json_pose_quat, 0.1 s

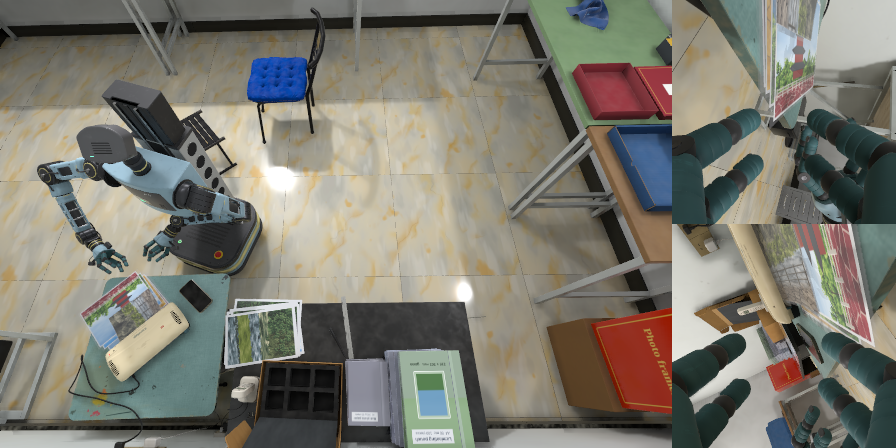R 392 -182 82, 37 91 -19, -42 -2 -91, 50, tips 18 -33 131, 19 33 131, -19 33 131, -19 -33 131. L 290 -79 55, 87 -35 -34, 32 -13 94, 30, tips 19 23 131, 19 -23 131, -19 -23 131, -19 23 131. Base. Camera 461 948 1462, -40 -16 -90, -33 94 -2
{"right": {"position": [0.392, -0.182, 0.082], "rotation": [0.637, -0.713, 0.294, 0.001], "gripper": 0.050, "thumb": [0.018, -0.033, 0.131], "index": [0.019, 0.033, 0.131], "middle": [-0.019, 0.033, 0.131], "ring": [-0.019, -0.033, 0.131]}, "left": {"position": [0.290, -0.079, 0.055], "rotation": [0.475, 0.678, 0.459, 0.322], "gripper": 0.030, "thumb": [0.019, 0.023, 0.131], "index": [0.019, -0.023, 0.131], "middle": [-0.019, -0.023, 0.131], "ring": [-0.019, 0.023, 0.131]}, "base": [0.000, 0.000, 0.000]}

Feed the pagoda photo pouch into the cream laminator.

{"base": [0.012, -0.049, 0.040]}
